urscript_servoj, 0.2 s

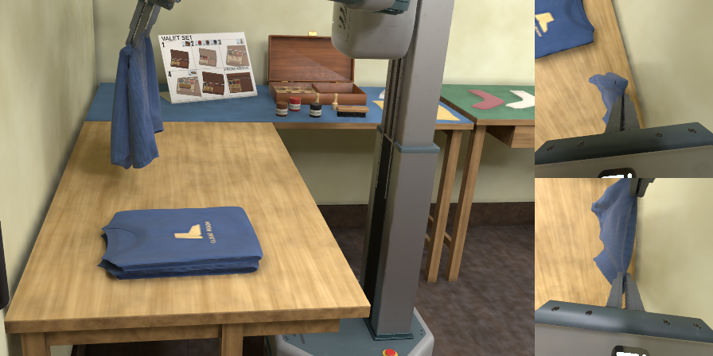R joints 97 23 -88 99 76 -91 -7, 686 -76 418, 35 -5 -94, 93 -14 35, 7. L joints 98 28 -90 97 78 -83 -28, 710 95 419, 36 -5 -93, 92 -14 36, 4. Torso joints 877. Base. Camera 609 1775 710, -15 -92 -37, -99 14 5
servoj([1.6877, 0.4087, -1.5420, 1.7204, 1.3273, -1.5867, -0.1183]) # right
rq_move(241) # right
servoj([1.7047, 0.4815, -1.5737, 1.6867, 1.3670, -1.4419, -0.4973]) # left
rq_move(248) # left
set_torso([0.877])
set_base([0.000, 0.000, 0.0000])

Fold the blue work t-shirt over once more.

servoj([1.6746, 0.4282, -1.5537, 1.6634, 1.2487, -1.4790, -0.3044]) # right
rq_move(245) # right
servoj([1.7038, 0.4490, -1.5955, 1.6659, 1.2737, -1.4418, -0.3485]) # left
rq_move(254) # left
set_torso([0.878])
set_base([0.000, 0.000, 0.0005])
